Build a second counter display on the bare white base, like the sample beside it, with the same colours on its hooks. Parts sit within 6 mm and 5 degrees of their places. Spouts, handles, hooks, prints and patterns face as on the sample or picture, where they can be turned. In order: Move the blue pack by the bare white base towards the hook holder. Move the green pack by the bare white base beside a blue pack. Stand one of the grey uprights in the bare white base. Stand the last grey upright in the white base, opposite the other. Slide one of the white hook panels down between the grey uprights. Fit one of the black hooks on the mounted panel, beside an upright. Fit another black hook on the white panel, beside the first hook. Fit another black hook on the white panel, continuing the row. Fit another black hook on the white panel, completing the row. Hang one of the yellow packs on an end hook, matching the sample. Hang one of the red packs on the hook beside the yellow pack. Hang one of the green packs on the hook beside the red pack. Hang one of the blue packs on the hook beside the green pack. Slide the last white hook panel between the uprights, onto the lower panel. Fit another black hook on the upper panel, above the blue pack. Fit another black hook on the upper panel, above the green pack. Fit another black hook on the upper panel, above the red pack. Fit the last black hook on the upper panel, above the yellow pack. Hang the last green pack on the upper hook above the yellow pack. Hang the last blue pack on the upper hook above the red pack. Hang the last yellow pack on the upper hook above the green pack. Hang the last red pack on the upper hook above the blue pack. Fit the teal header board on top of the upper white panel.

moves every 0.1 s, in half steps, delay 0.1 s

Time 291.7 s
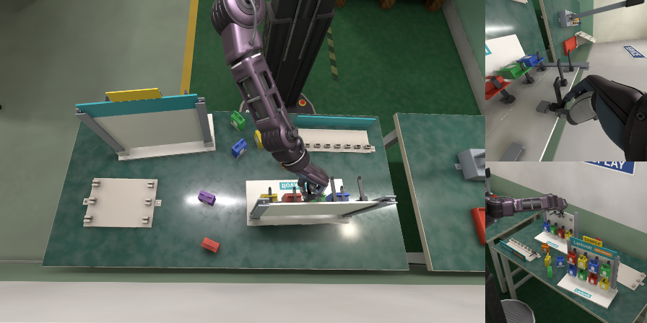C570 R550659284503576436600498502003t515529604i515552605m506538553r491536547l482535543e501592362

R502506499
R500508500499500496500
R502510501
R503510503
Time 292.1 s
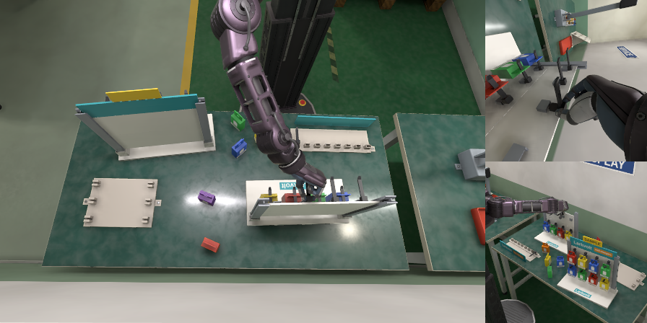C570 R549661283507575434600493502003t515529604i515552605m506538553r491536547l482535543e501596363

R503510503
R501510502
R502510501
R502510501
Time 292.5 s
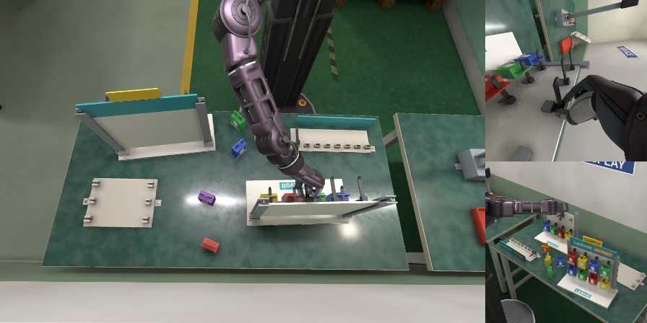C570 R549663283507575434600493503003t515529604i515552605m506538553r491536547l482535543e502598363

R501510504
R501510504
R503508503
R502504501
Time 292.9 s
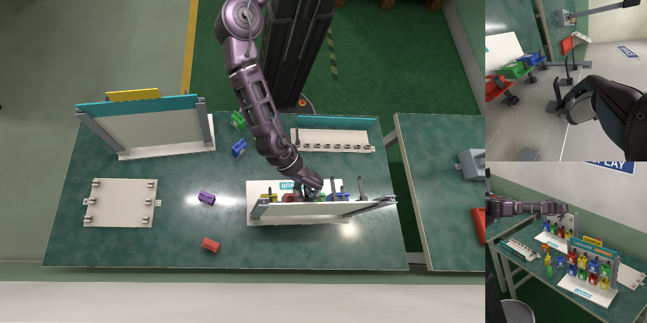C570 R549665283507575434600493503003t515529604i515552605m506538553r491536547l482535543e502599363

hold
hold
Rt504519492i502480492
Rt501508497i500492497
